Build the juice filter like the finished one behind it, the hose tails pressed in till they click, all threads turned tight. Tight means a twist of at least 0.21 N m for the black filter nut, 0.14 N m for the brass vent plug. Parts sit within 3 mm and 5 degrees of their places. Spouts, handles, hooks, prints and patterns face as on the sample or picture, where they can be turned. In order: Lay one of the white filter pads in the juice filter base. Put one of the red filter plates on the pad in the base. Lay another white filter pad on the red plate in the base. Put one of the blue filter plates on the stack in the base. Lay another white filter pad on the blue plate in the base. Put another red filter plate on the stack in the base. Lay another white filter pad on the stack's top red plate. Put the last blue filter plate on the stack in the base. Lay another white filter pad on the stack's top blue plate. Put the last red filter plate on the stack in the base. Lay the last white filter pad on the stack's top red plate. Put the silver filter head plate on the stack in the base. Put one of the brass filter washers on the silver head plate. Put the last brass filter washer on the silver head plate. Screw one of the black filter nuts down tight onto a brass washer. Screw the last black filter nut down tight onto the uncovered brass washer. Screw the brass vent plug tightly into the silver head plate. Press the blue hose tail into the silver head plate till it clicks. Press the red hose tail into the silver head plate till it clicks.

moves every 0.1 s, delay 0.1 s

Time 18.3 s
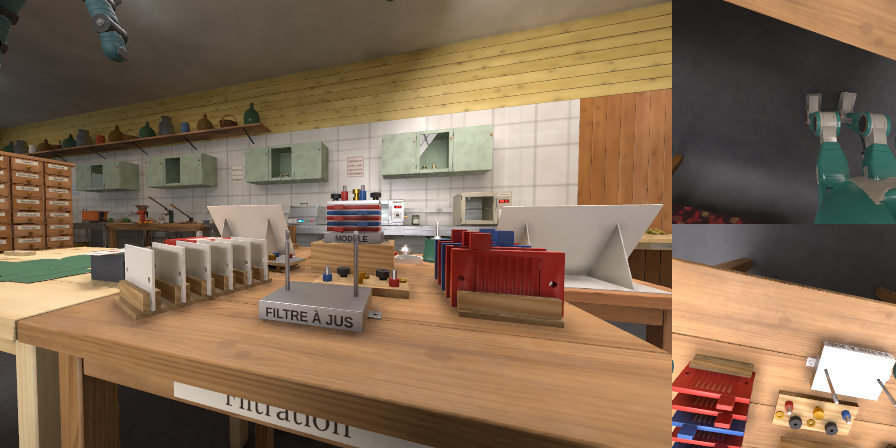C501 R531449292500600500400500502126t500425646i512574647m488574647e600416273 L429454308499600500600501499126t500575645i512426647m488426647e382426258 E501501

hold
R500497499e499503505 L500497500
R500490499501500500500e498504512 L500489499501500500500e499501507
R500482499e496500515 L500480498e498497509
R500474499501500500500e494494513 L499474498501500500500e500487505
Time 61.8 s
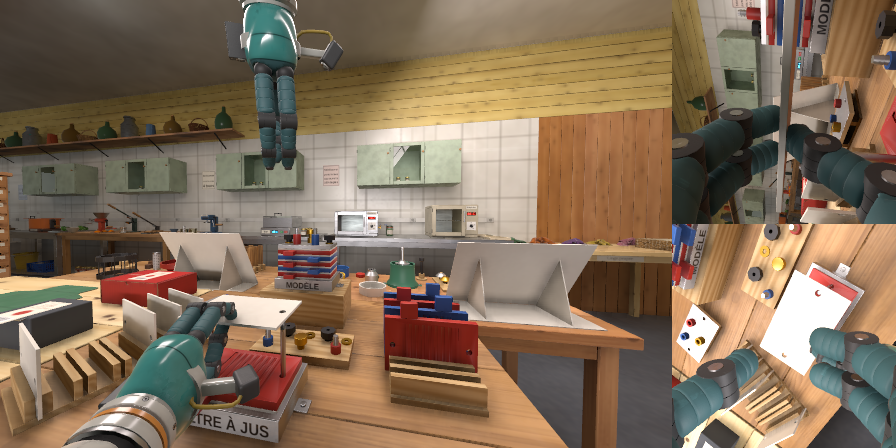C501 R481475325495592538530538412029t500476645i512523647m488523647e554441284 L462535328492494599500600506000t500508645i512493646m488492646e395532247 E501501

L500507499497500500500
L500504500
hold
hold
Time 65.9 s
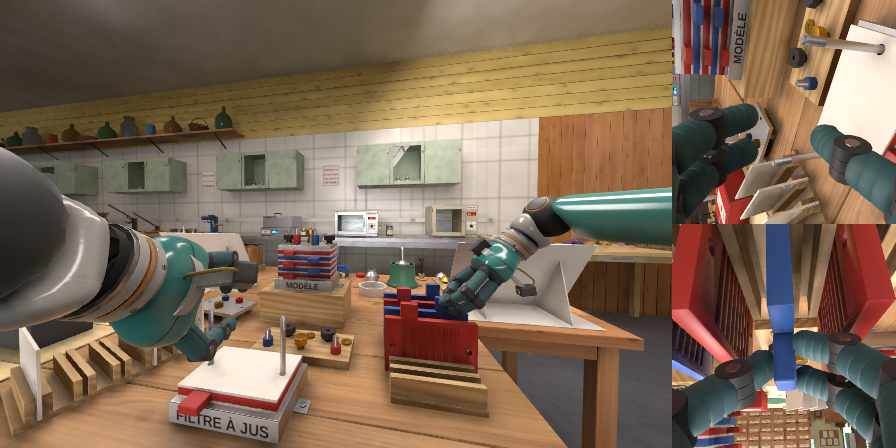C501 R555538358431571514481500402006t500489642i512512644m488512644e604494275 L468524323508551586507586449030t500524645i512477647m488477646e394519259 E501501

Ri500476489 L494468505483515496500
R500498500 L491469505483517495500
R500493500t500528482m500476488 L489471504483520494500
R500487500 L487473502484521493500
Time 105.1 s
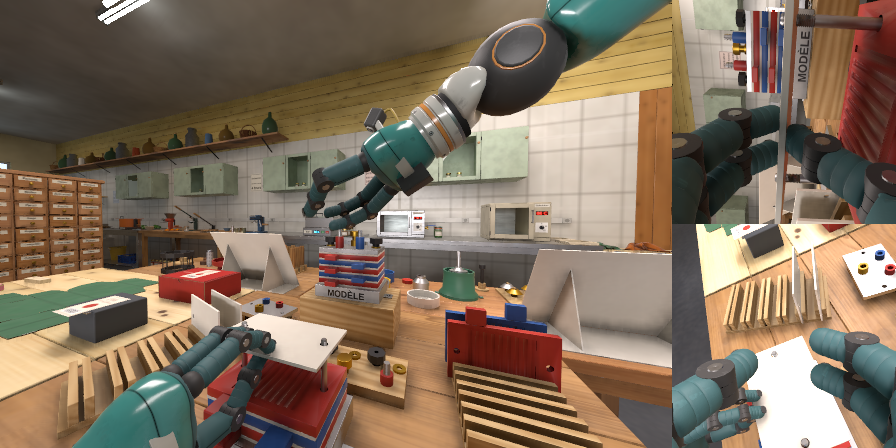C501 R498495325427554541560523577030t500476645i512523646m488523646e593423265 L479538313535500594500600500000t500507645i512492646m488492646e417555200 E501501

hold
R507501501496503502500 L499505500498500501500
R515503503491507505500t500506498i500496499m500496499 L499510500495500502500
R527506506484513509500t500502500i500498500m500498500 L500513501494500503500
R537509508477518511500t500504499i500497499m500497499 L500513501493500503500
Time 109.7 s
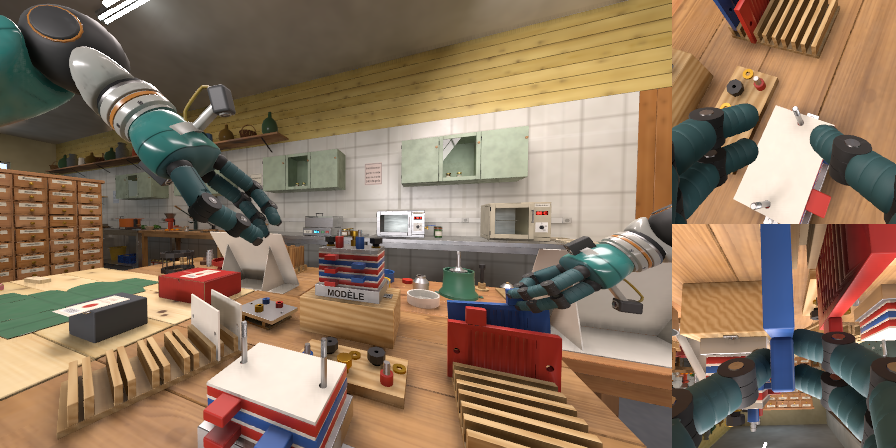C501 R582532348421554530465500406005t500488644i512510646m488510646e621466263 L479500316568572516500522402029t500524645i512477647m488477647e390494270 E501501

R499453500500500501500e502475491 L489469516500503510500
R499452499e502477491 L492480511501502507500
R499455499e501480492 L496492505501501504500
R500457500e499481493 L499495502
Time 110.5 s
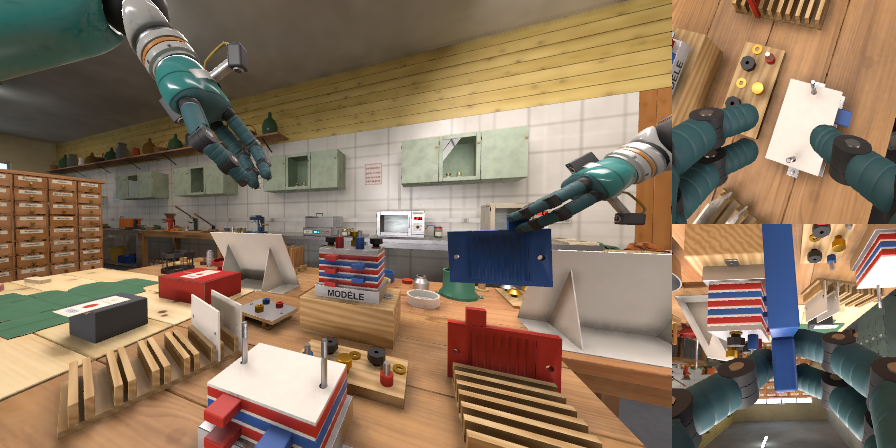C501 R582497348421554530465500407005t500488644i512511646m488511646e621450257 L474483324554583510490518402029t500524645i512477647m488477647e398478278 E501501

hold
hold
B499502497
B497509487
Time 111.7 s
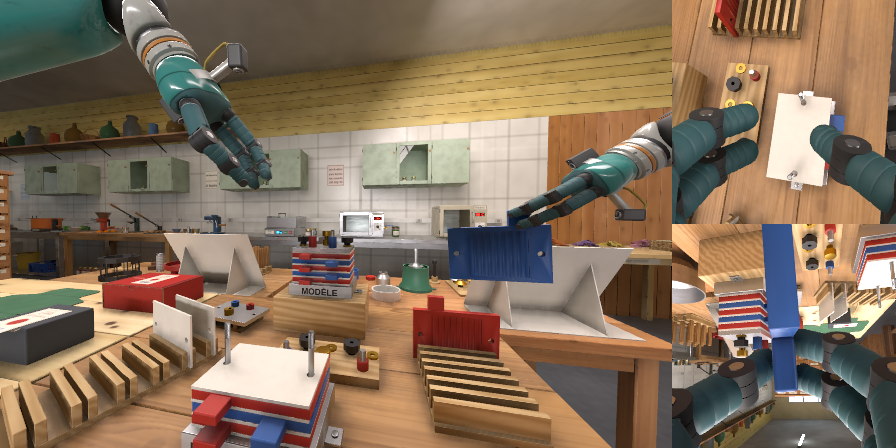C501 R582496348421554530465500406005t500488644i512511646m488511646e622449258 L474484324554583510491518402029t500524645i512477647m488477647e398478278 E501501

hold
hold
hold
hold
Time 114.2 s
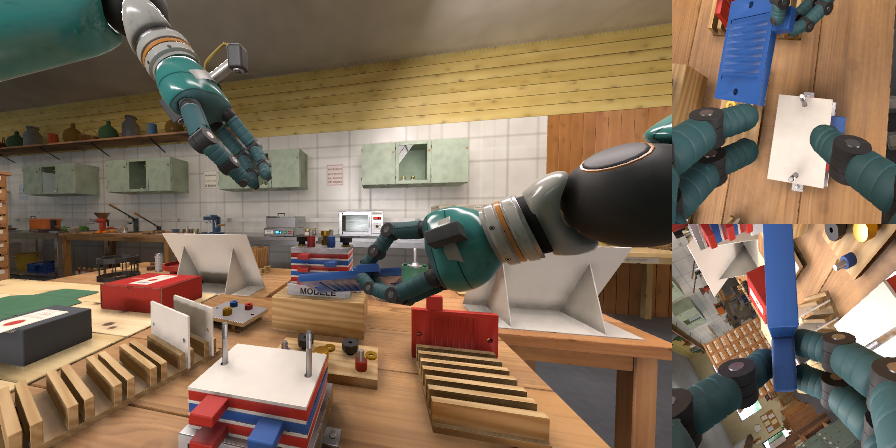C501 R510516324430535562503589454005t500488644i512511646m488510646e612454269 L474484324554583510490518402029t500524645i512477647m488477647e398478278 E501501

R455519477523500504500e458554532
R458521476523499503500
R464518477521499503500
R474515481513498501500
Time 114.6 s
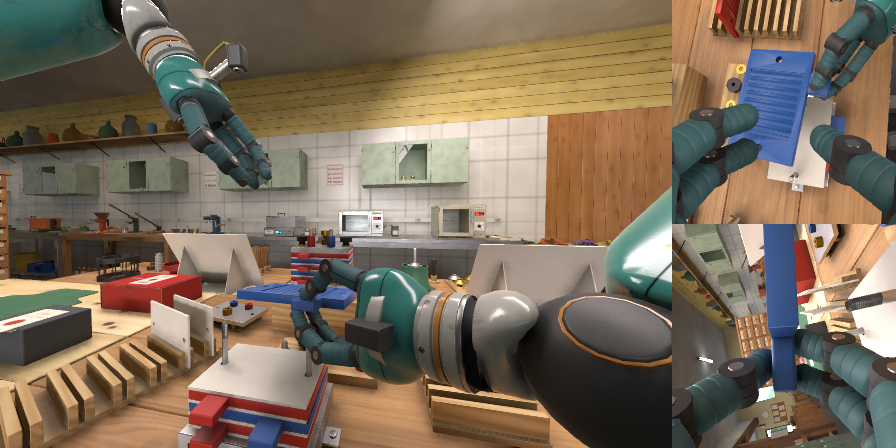C501 R493523315428514569500598480005t500488644i512511646m488510646e594475283 L474483324554584510491518402029t500524645i512477647m488477647e398478278 E501501

R483510487506498499500
R492504494
hold
hold
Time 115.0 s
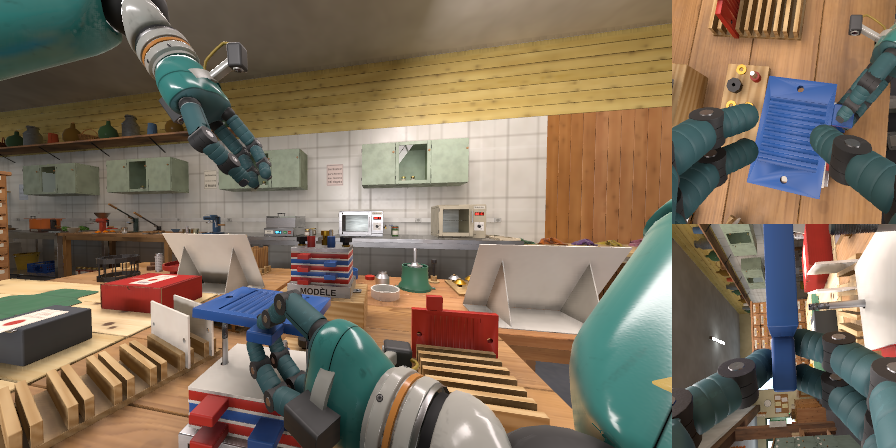C501 R482528308427501568499600497005t500488644i512511646m488510646e586485285 L474483324554583510491518402029t500524645i512477647m488477647e398478278 E501501

hold
hold
R500504500501498498500
R500507500501497497500
R501508500501497497500t500532480i500471484
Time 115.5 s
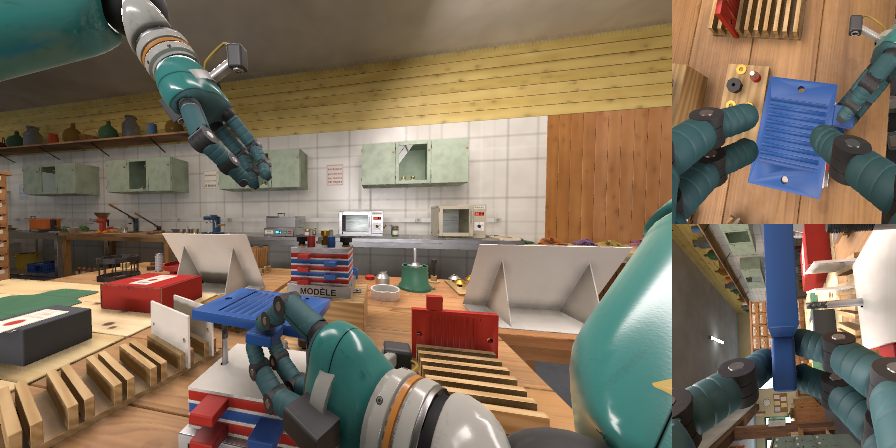C501 R482529308426502567500600497005t500488644i512511646m488510646e586485285 L474484324554583510491518402029t500524645i512477647m488477647e398478278 E501501

R500507500501497498500
R500505500
R500503500
hold
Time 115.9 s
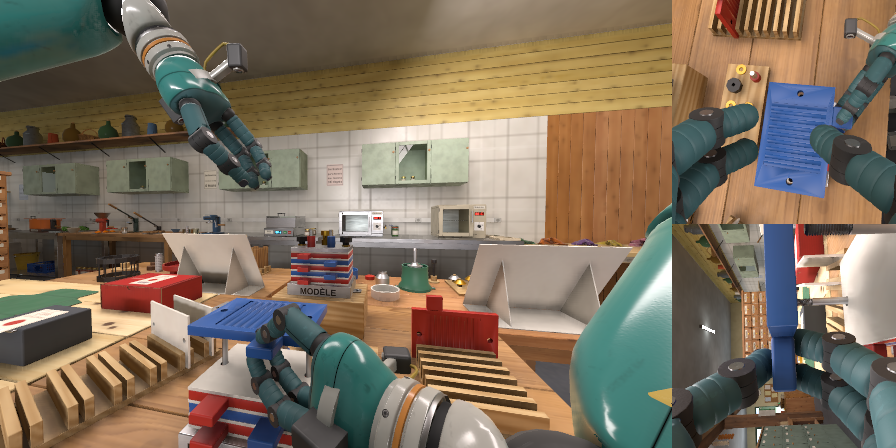C501 R482532308424504565503600498005t500488644i512511646m488510646e587485285 L474484324554583510491518402029t500524645i512477647m488477647e398478278 E501501

hold
hold
R500502500e497499501
R500505500499500500500
R500506500499500501500
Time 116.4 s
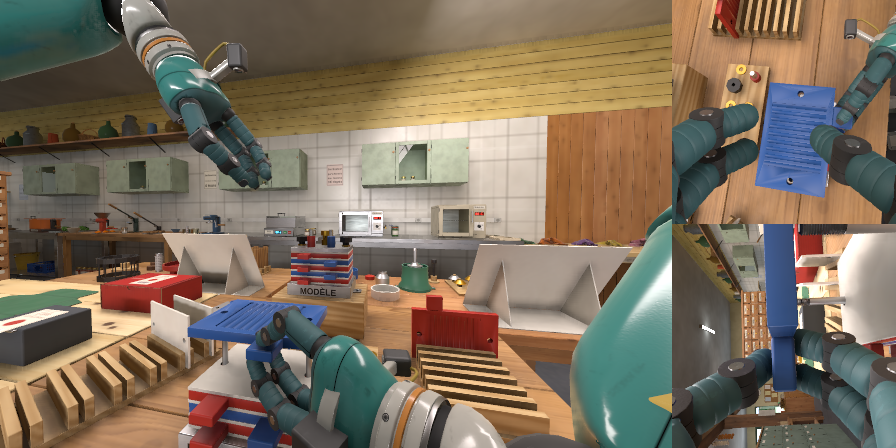C501 R482533308424504564503600498005t500488644i512511646m488510646e586485285 L474484324554583510490518402029t500524645i512477647m488477647e398478278 E501501

R500505500499500501500
R500503500
hold
hold
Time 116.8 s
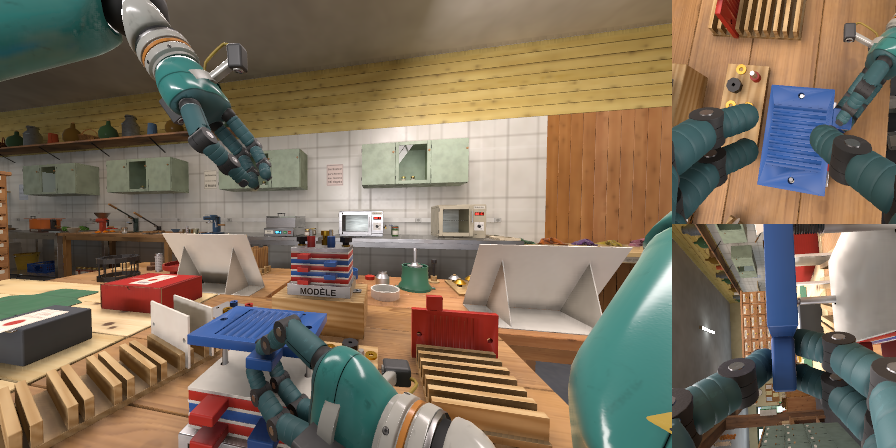C501 R482535308424504564502600496005t500488644i512511646m488510646e586487285 L474484324554583510491518402029t500524645i512477647m488477647e398478278 E501501

R500500500
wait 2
R500505500498501500500 L496504504500500502500t500495500i500505500m500505500
R500510500497501500500 L491510508500501504500
R500514500496500501500 L484518514500502508500t500495500i500505500m500505500
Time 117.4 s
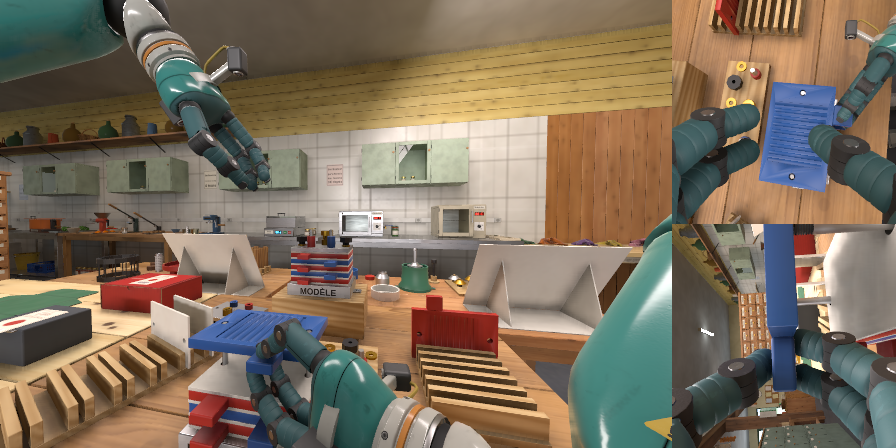C501 R482536308424505565503600495005t500488644i512511646m488510646e586487285 L473484325553584510490518402028t500523645i512478647m488478647e398478278 E501501

R500514500497500501500 L478524519500502511500t500497499i500503499m500503499
R500512500497500501500 L473528522501503513500t500487496i500510497m500510497
R500510500497500500500t500525487i500477489m500477488 L470531523501504514500t500496499i500503499m500504499
Rt500509497i500492497m500492497 L468531523501504514500t500490496i500508497m500508497
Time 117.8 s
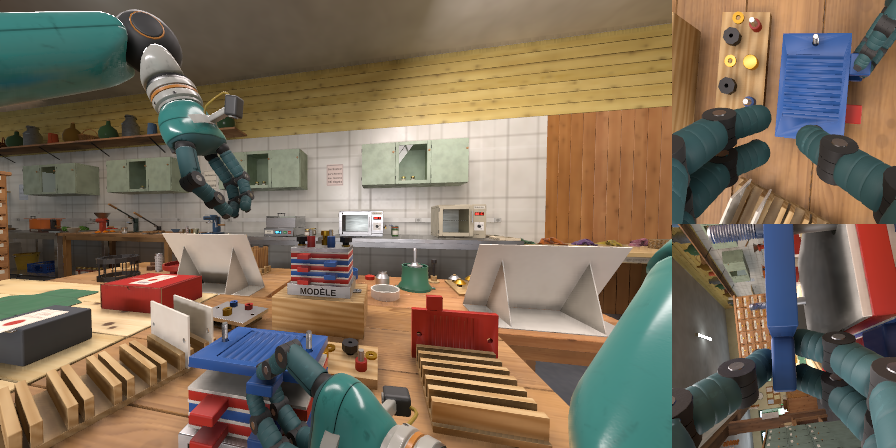C501 R482541308424508564501599489005t500488644i512511646m488510646e585491284 L464494332541591508484516403014t500516644i512485646m488485646e398478278 E501501

R500500500t500499500i500501500m500501500 L468531522502504514500t500505503i500497502m500496502
R500498500t500499499i500502500m500502500 L467531521502505515500t500506503i500496502m500496502
R501498500t500498499i500503500m500503500 L466532522502505516500t500507503
R503501498t500497500i500503500m500504500 L467531522502506516500
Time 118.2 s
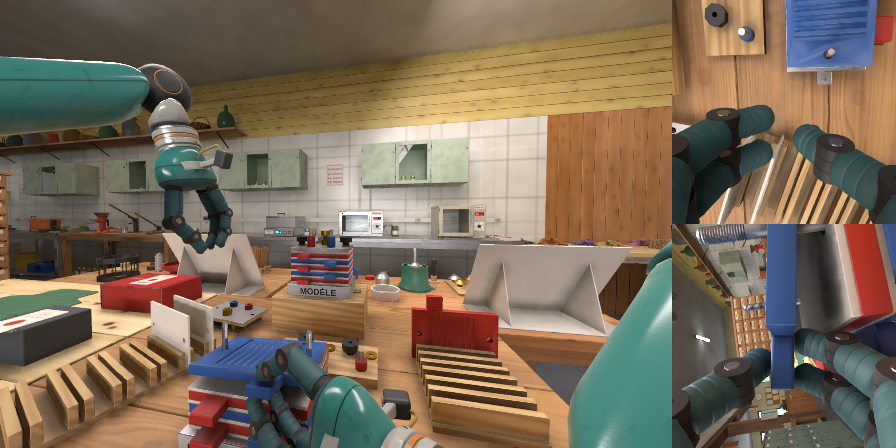C501 R482542308424509564502599488010t500486645i512514647m488513647e585492284 L448510343519598508473513405013t500515645i512485646m488485646e399479279 E501501

R505504496t500494501i500506500m500506500 L467531521502506515500
R507507494t500496501i500505499 L467531521503507515500
R508508492i500504499e503504498 L467531521503507516500
R508506490t500499500 L470529521502507516500
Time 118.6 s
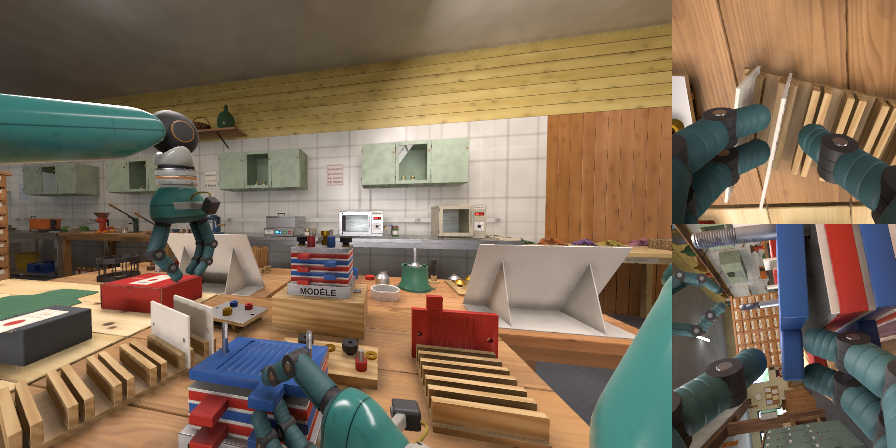C501 R485544306424509564502599488021t500481645i512519646m488519647e587493283 L433523352497599510461508408015t500517646i512484647m488485647e401480280 E501501

R508504488i500500501 L474525519501507515500
R510501486i500499500 L481519514501506511500
R510498483i500498500 L488513510501505508500
R509497484 L494506505
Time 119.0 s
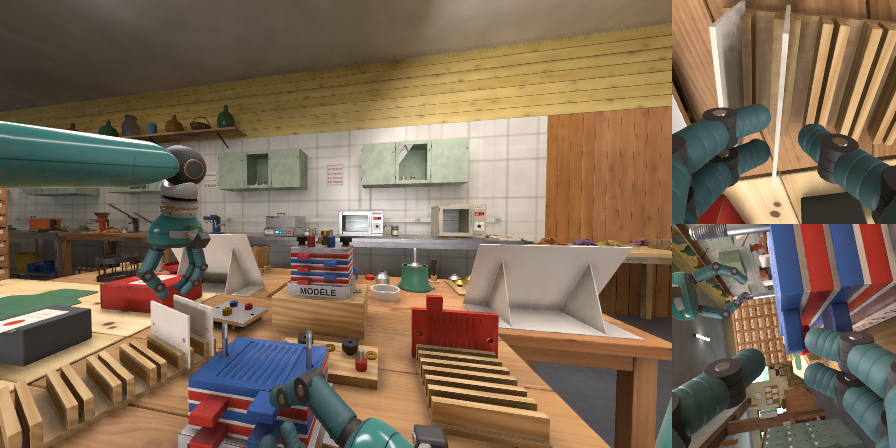C501 R489545301424509564502599488022t500480645i512520647m488519647e589494282 L422533358480597512451501413015t500517646i512484647m488485647e405482282 E501501

R507498486 L498502502
R504499493
R501500498
hold
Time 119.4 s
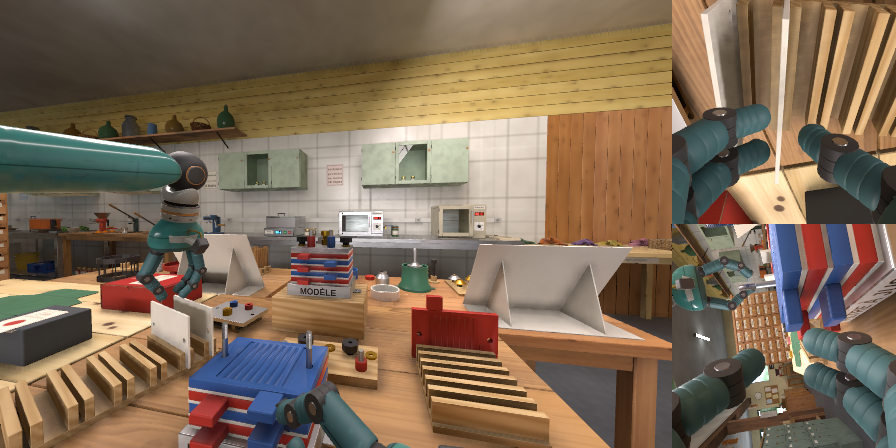C501 R491545296424509564502599488022t500480645i512519646m488519647e592495281 L421534360478597513450500414015t500517646i512484647m488485647e406482283 E501501

hold
R501495502500497498500t500496500i500504500m500504500 L499506500t500499500i500501500m500501500
R504488505501493495500e506470504 L498512501
R507479510502488491500m500503500 L497518503
R509471513502484486500 L497520503
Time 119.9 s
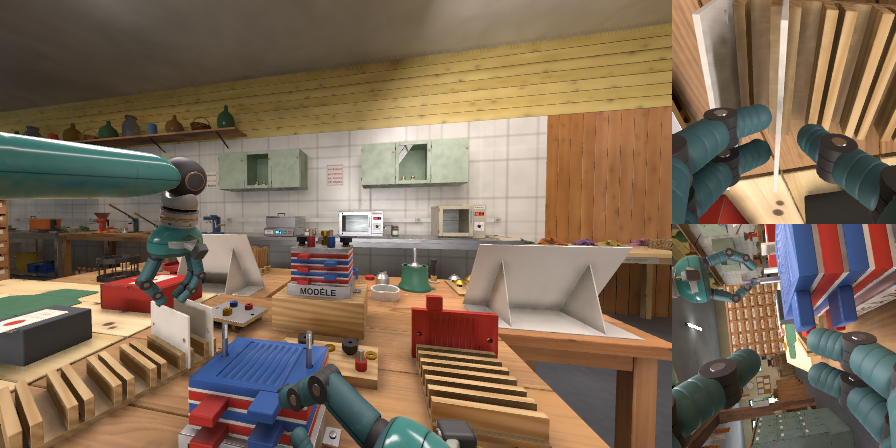C501 R492542297420512559508599489028t500477645i512522647m488522647e594489282 L421538360478597513450500413014t500516646i512485647m488485647e406484283 E501501

R511466515502483483500t500499500 L497519502501501501500
R512462516501484481500 L497514502t500496500i500504500m500504500
R513460515500486479500e509424478 L499508501t500495500i500505500m500505500
R513458516500487477500e503428474 Lt500495500i500505500m500505500
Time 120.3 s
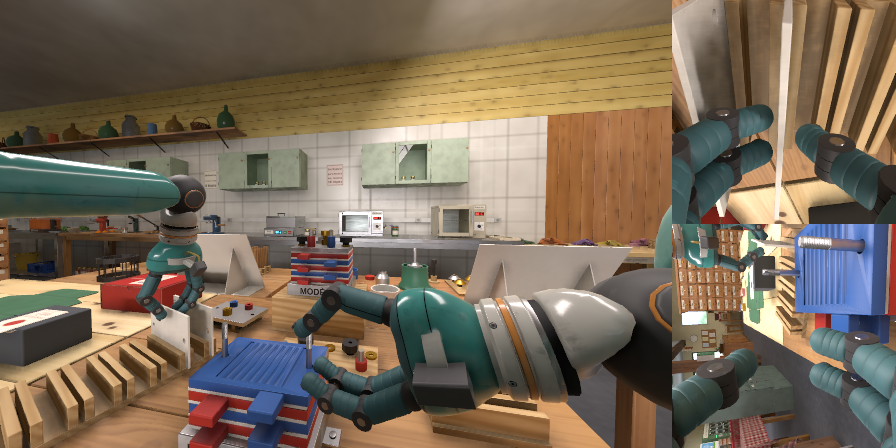C501 R497527303414533540534594497030t500476645i512523647m488523647e601460278 L419545361477596514449500414010t500514646i512487647m488487647e407487282 E501501

R512457517500490475500 Lt500495500i500505500m500505500
R513455518500492474500 Lt500495500i500505500m500505500
R513453518499495474500 Lt500495500i500505500m500505500
R514454517498499474500 L500499500t500495497i500503498m500504498
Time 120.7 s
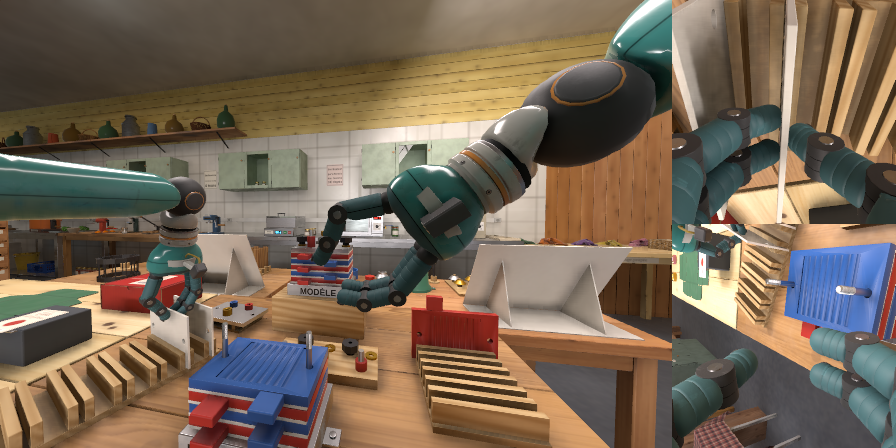C501 R503510311427562529566575504030t500476645i512523647m488523647e601432266 L420545361477596514449500414001t500510646i512491647m488491647e407487282 E501501

R513456516498502476500 L499494500t500487493i500510495m500510495
R512459515498503479500 L499488500t500479487i500516491m500516491
R509469511499503484500 L500479500t500478487i500517491m500517491
R506481507499503490500e491492497 L501474499i500517492e498484501
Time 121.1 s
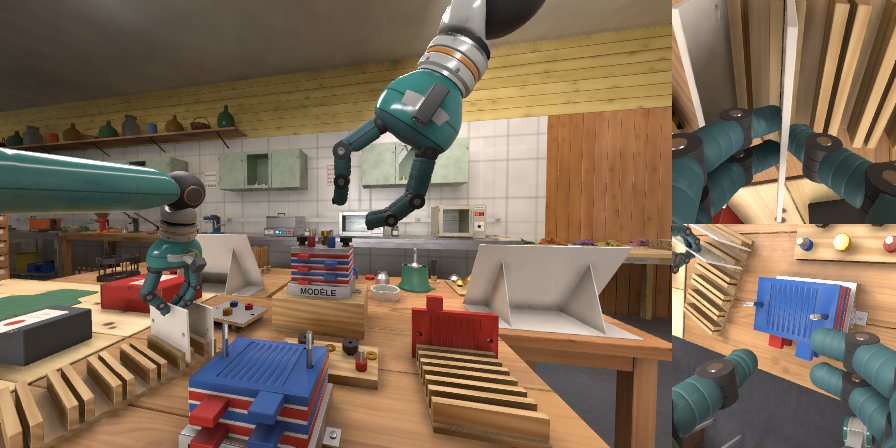C501 R510492318452583529587550501030t500476645i512523647m488523647e592415257 L419542361477596514449500414000t500508645i512493646m488493646e407486283 E501501

R503491504e498500501 L500476500m500517491e498485501
R502498502500501498500e500501501 L500483500
R500501500500500499500e500500500 L500493499
L500496500
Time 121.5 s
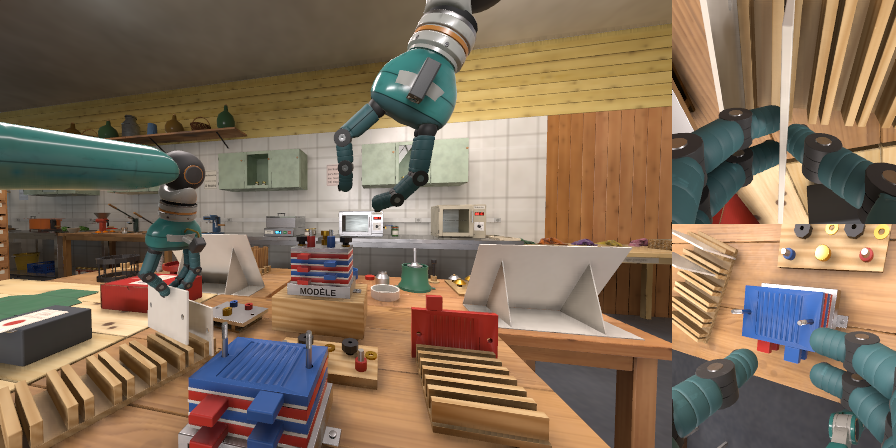C501 R511488319458586529590544498030t500476645i512523647m488523647e590412256 L419533361477596514449500414000t500508645i512493646m488493646e406481283 E501501

hold
hold
hold
hold
L500497498501503503500
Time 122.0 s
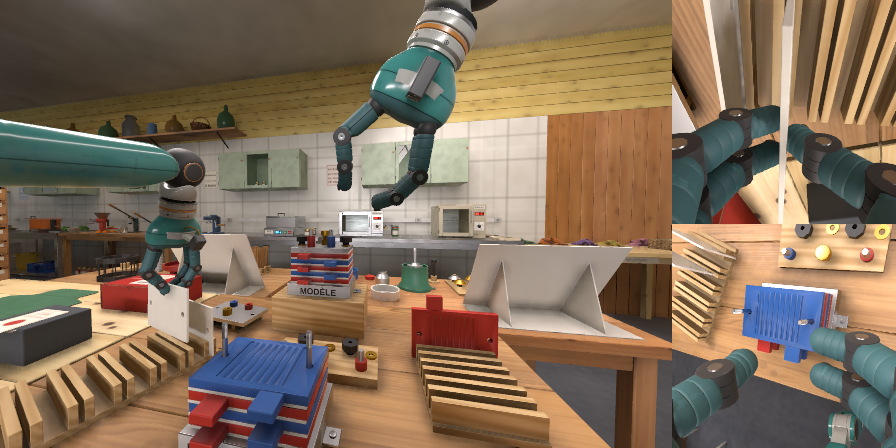C501 R511488319458586529590544499030t500476645i512523647m488523647e590412256 L419533361477596514449500414000t500508645i512493646m488493646e406481283 E501501

L501493495502507507500
L501488491503513512500
L503485488504518516500
L504483486506521519500
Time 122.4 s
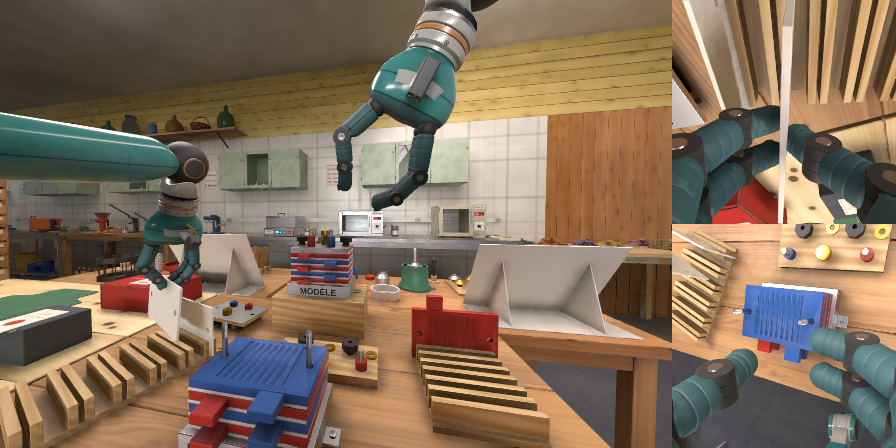C501 R511488319458586529590544499030t500476645i512523647m488523647e590412256 L420529358467592521438496422000t500508645i512493646m488493646e403480281 E501501

L506483486507522520500
L508484486507522521500
L510486486506523521500
L511487486506523520500
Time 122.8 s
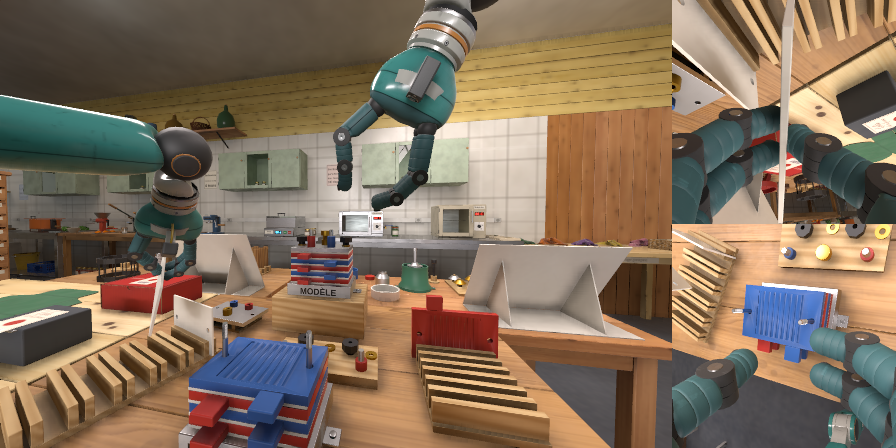C501 R511488319458586529590544499030t500476645i512523647m488523647e590413256 L422521353453577544419481445000t500508645i512493646m488493646e396476277 E501501

L512489486507523520500
R500500500 L513491486507523520500
L514492486507523521500e490492492
L516493486507523521500
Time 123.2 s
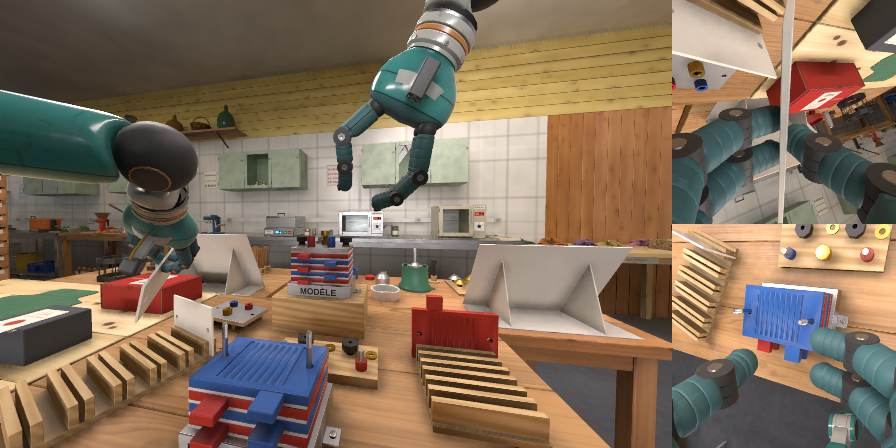C501 R511488319458586529590544499030t500476645i512523647m488523647e590412256 L428516348452556568413460472000t500508645i512493646m488493646e391474273 E501501

L518495485507523520500
L518498485507523520500
L519500485507523521500
L520502484507523521500
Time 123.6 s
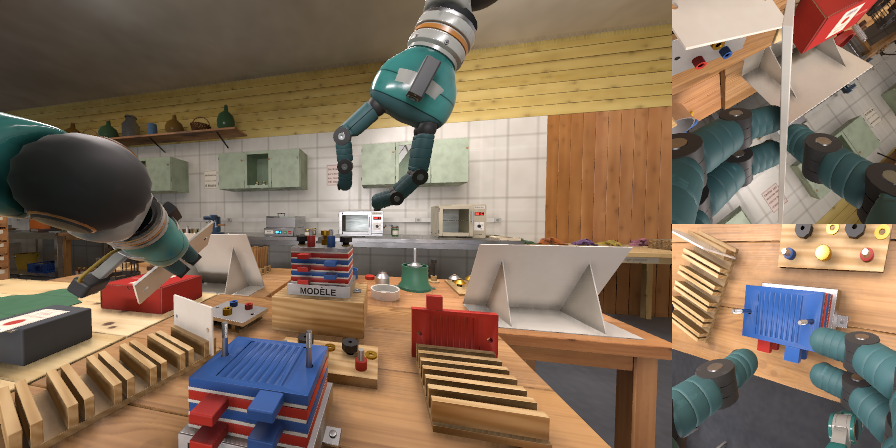C501 R511488319458586529590544499030t500476645i512523647m488523647e590412256 L436513342466535587423436495000t500508645i512493646m488493646e387472270 E501501

L522504483507523521500
L523506483508522521500e497503496
L525508482509522521500e498505498
L527511481510522521500e499508499
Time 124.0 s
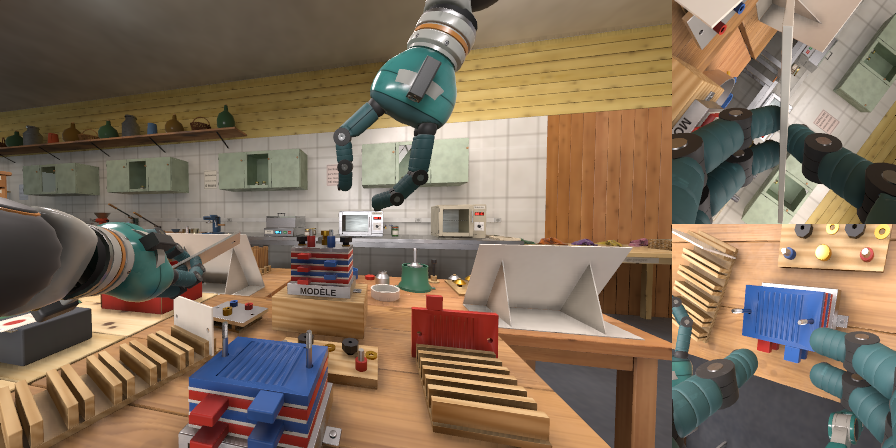C501 R511488319458586529590544499030t500476645i512523647m488523647e590413256 L446515335489517598448415509000t500508645i512493646m488493646e384473267 E501501

L528515480510522520500
L530517479511522519500
L530522478512521518500
L530523478512520516500
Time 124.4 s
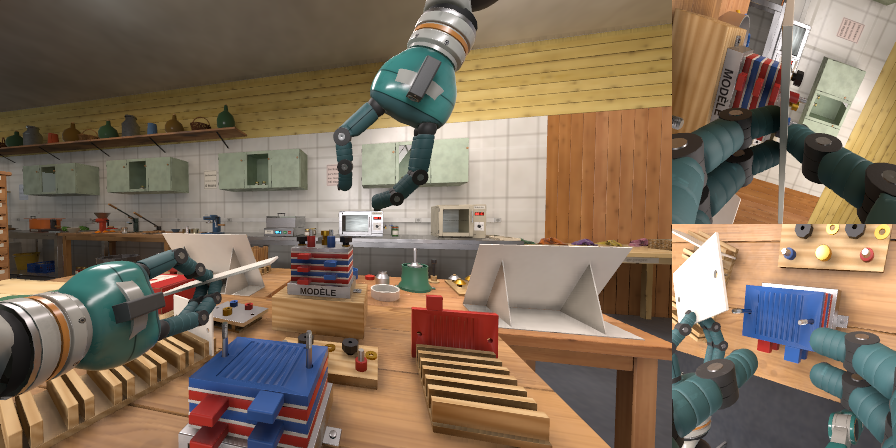C501 R511488319458586529590544499030t500476645i512523647m488523647e590412256 L459521326518503598477403507000t500508645i512493646m488493646e384478267 E501501

L529523478512519514500e508516506
L522519483509514510500
L514513490506509506500
L507507495503505503500
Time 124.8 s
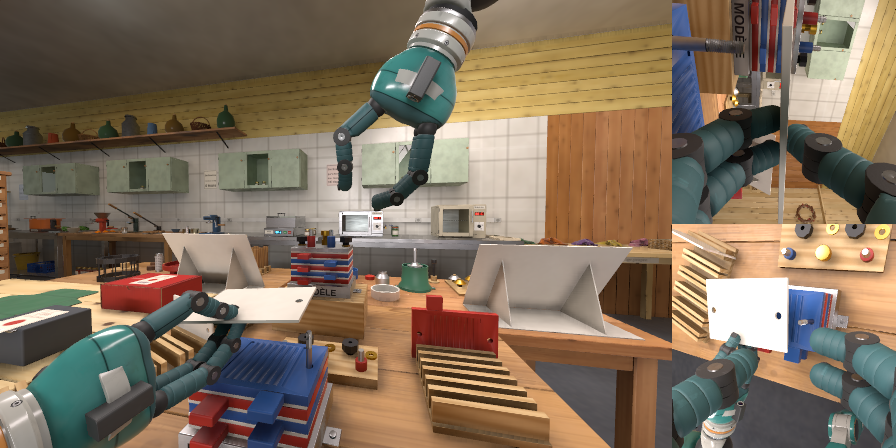C501 R511488319458586529590544499030t500476645i512523647m488523647e590412256 L470530317541494591496400495000t500508645i512493646m488493646e387485269 E501501

hold
hold
hold
L501502500497501502500
L501506500494501504500
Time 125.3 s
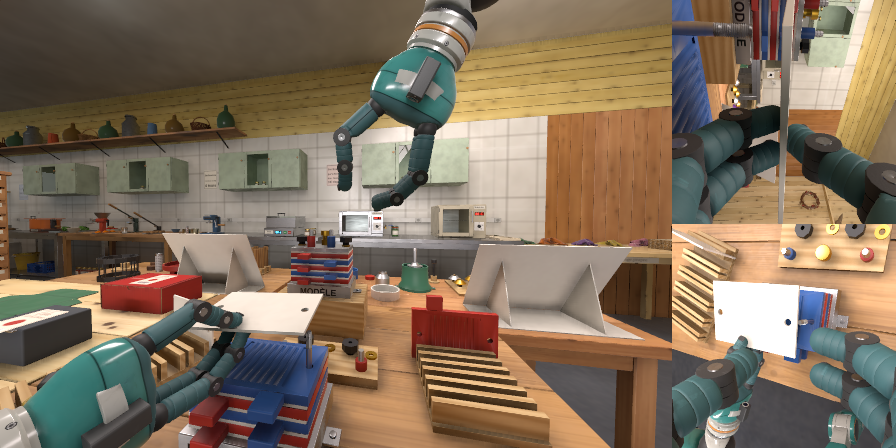C501 R511488319458586529590544499030t500476645i512523647m488523647e590413256 L471531316544493589497400493000t500508645i512493646m488493646e388486269 E501501

L502508499493502504500
L502507499494502504500
L500504500496501503500
L500502500
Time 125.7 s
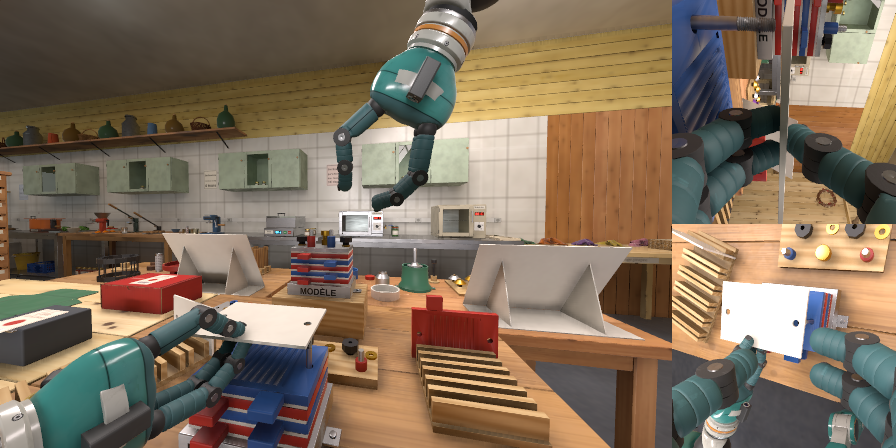C501 R511488319458586529590544499030t500476645i512523647m488523647e590412256 L472534316547503588503400502000t500508645i512493646m488493646e387483269 E501501

hold
hold
hold
L500502501497500500500
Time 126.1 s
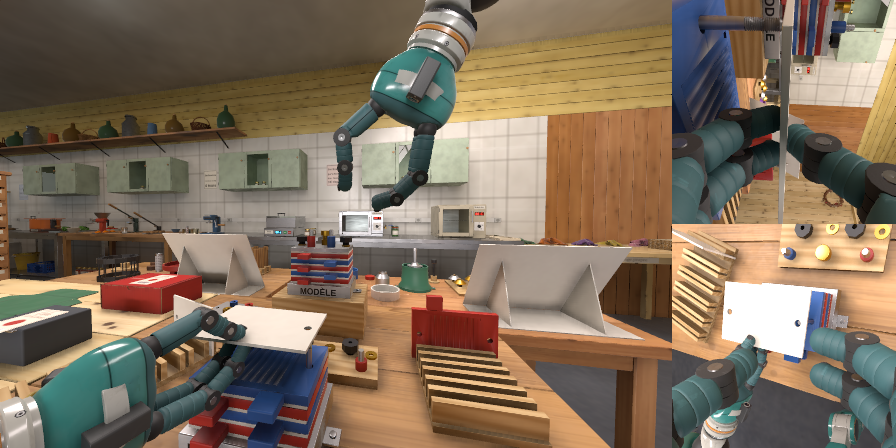C501 R511488319458586529590544499030t500476645i512523647m488523647e590413256 L472534316547505588504400504000t500508645i512493646m488493646e387483269 E501501

L500504501495500501500
L500504501495500501500
L500504500495500501500t500480489i500518491m500518491
L500503500
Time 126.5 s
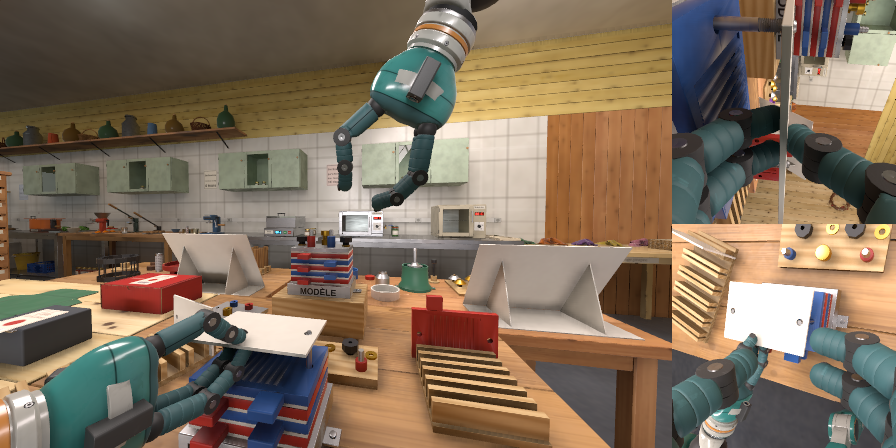C501 R511488319458586529590544499030t500476645i512523647m488523647e590412256 L472536316546511588505401510000t500508645i512493646m488493646e387481269 E501501

hold
L500501500
hold
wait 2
R504504505497504501500 L500502500497500501500
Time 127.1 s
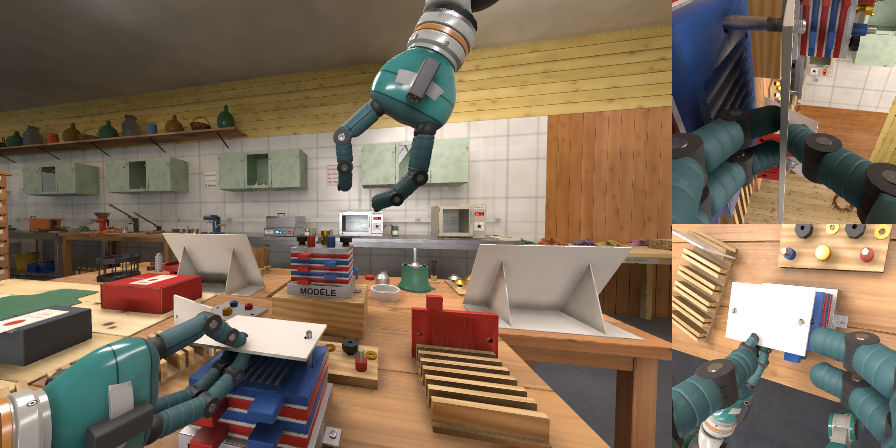C501 R511488319458586529590544499030t500476645i512523647m488523647e590412256 L472537316546513588506401512000t500508645i512493646m488493646e387481269 E501501

R510509511494509502500 L500505500494500501500
R518517519490516503500 L499507500493500501500
R524522526486521504500 L499506500494500501500t500484492i500513494m500514494e501491502
R529525531483526505500 L500503500496500501500t500495498i500505498m500505498e502492503
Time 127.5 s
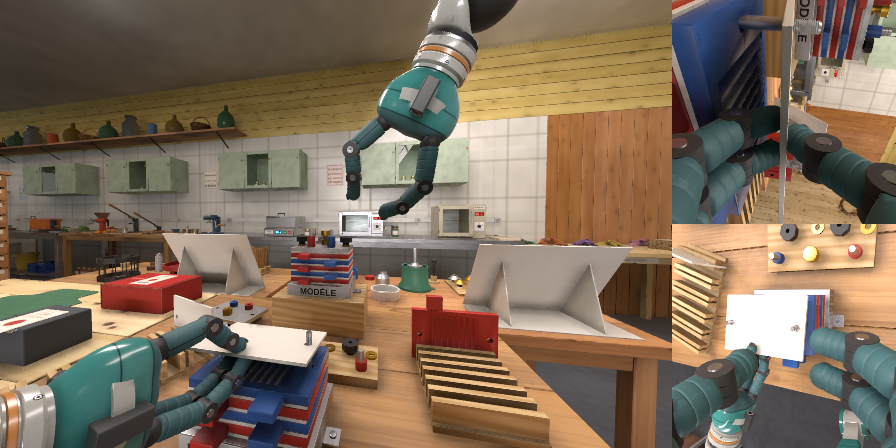C501 R515492323460587527587545483030t500476645i512523647m488523647e590415259 L472539316546519587507402518000t500508645i512493646m488493646e387479269 E501501

R532527533481529507500 L500500500498500501500t500501500i500499500m500499500e500495501
R533529533481530508500 L500499500t500502500i500498500m500498500
R534528532481530508500e507531520 L499498500t500503500i500497500m500497500
R535528531481531508500 L498500497t500504499i500496499m500497499
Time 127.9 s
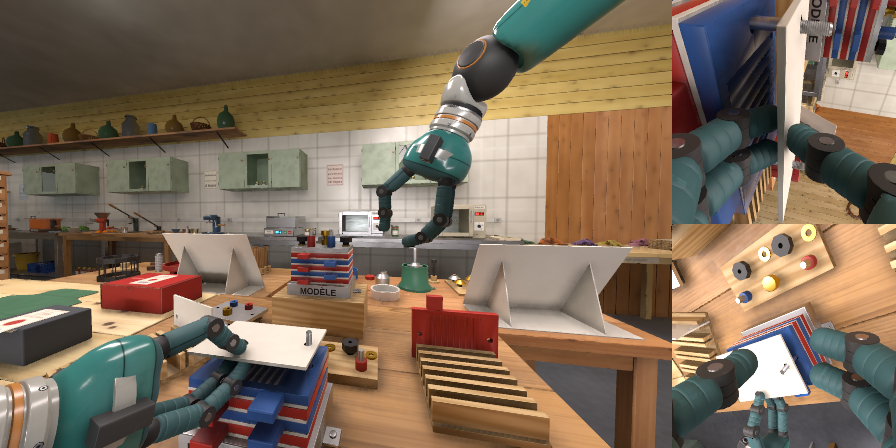C501 R528503337461590519567542439030t500476645i512523647m488523647e591424267 L472539316546523586508403522002t500510645i512491647m488491647e387477270 E501501

R536529530481532509500 L496503493t500505500i500495500m500495500
R535530529481532509500 L495505489m500496500
R535530527482531508500e503538517 L494504488
R534530523483529508500e503539515 L493502485
